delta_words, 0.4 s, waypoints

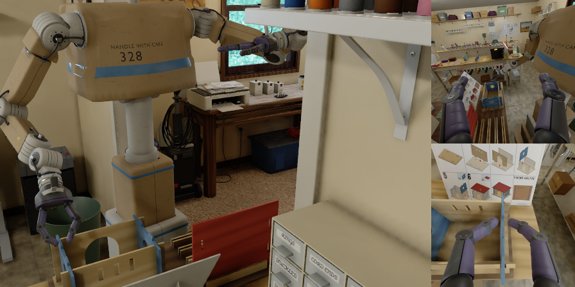R -383 587 893, 36 59 -72, -89 -2 -46, 17, tips 0 -17 146, 0 17 147. L 51 176 1267, -90 13 -41, -41 5 91, 126, tips 0 75 146, 0 -74 147. Base. Camera 777, 0 35 94, 100 0 0

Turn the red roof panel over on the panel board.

R up 27 near 1 open 1t500500500i500500500 L right 0 tipaway 0 B500500500
